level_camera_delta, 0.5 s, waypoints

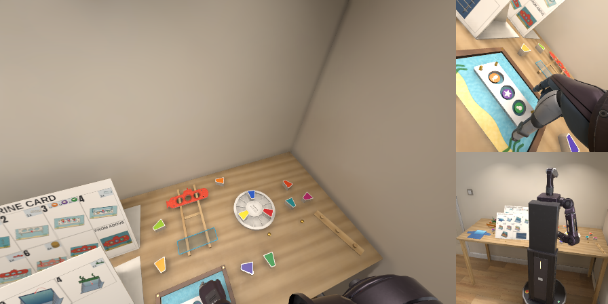R -56 685 35, 0 100 1, -57 0 82, 57, tips 13 -9 104, 13 86 105, 5 37 62, -8 34 55, -18 33 50. Base. Camera 724, 0 71 70, 100 0 0

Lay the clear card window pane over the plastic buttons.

R494488522496503507486t500510501i500490500m500500500l500500500 B500500500
